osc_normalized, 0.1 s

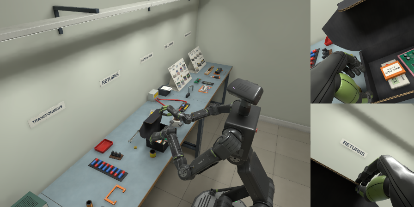R 626 -71 233, 91 15 -39, 40 1 92, 0, tips 15 39 124, 22 52 125, 5 53 124, -14 53 122, -27 50 109. L 552 111 96, 5 -24 -97, -99 -11 -3, 46, tips 15 -17 124, 21 -77 125, 4 -77 125, -12 -78 122, -28 -80 109. Base. Camera -52 1200 1185, 43 -74 -52, -87 -49 -1

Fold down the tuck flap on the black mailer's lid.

[0.015, 0.002, -0.017, 0.002, -0.048, -0.001, 1.00, 0.000, 0.000, 0.000, 0.000, 0.000, 0.000, 0.000, 0.000, 0.000, 0.000, 0.000, 0.000, 0.000, 0.000, 0.000, -0.002, 0.000, 0.001, 0.000, 0.000, 0.000, 0.02, 0.000, 0.000, 0.000, 0.000, 0.000, 0.000, 0.000, 0.000, 0.000, 0.000, 0.000, 0.000, 0.000, 0.000, 0.000, 0.000, 0.000, 0.000]
